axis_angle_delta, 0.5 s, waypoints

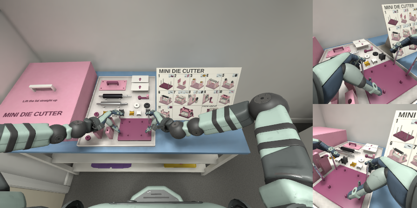R 470 44 98, 1 70 -71, 100 -1 0, 81, tips 13 -11 103, 18 89 104, 3 90 105, -10 90 102. L 471 181 100, 0 -68 -74, -100 1 0, 81, tips 12 10 103, 18 -86 105, 4 -90 106, -10 -90 102. Base. Head 0 55. Camera 127 1 742, 58 0 -82, -1 -100 0

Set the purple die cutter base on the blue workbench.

right position: 0.0 0.0 -1.0; rotation: 0.43 -0.60 -0.67 0.1; thumb: -0.1 0.7 0.2; index: 0.0 -0.2 0.1; middle: 0.0 -0.2 0.0; ring: 0.0 -0.2 0.0
left position: -0.1 0.0 -0.9; rotation: 0.20 0.98 0.03 0.1; thumb: 0.0 -0.1 0.1; index: 0.0 -0.1 0.0; middle: 0.0 0.2 0.0; ring: 0.0 0.2 0.0
base: 0.0 0.0 0.0
